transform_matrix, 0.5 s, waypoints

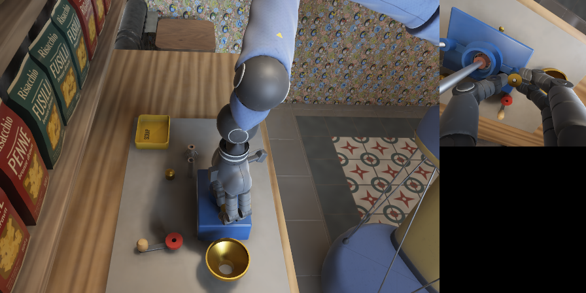R 816 -93 131, 1 0 -100, -8 100 0, 15, tips 0 -19 176, 15 20 177, -15 17 177. Camera 1049 345 843, -29 -63 -72, -93 36 7
matrix: -0.997 -0.083 0.006 0.816 -0.083 0.997 0.004 -0.093 -0.006 0.003 -1.000 0.131; gripper: 0.015; thumb: 0.000 -0.019 0.176; index: 0.015 0.020 0.177; middle: -0.015 0.017 0.177

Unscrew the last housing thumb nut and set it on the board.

matrix: -0.551 -0.835 0.007 0.816 -0.835 0.551 0.001 -0.090 -0.005 -0.005 -1.000 0.133; gripper: 0.000; thumb: 0.000 0.012 0.159; index: 0.015 -0.005 0.167; middle: -0.015 -0.005 0.167
